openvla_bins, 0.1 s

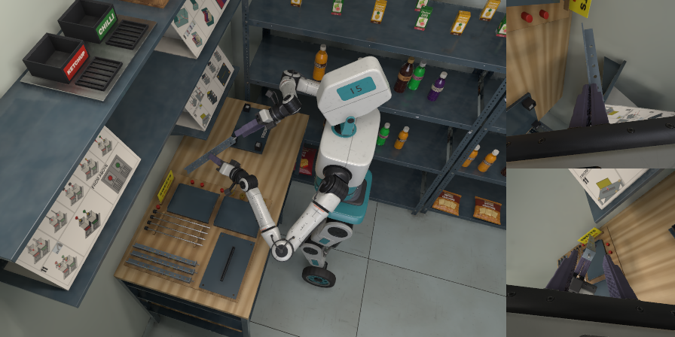R -50 -151 1743, -80 42 44, 47 -3 88, 50. L -183 -51 1825, -64 -43 64, -60 -25 -76, 3. Base. Camera 1727, -1 -55 -83

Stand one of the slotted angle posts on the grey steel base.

127 129 127 118 136 134 100 128 128 128 128 128 128 0 128 128 128
